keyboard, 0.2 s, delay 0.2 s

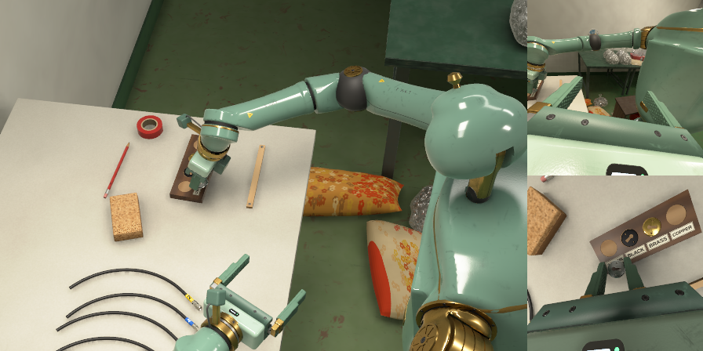R -162 1513 1271, -29 95 12, 43 2 90, 31. L -1 1278 843, 59 7 80, 80 4 -59, 110. Camera 1564, -1 76 65, 100 1 0

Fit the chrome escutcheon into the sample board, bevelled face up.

R> x6
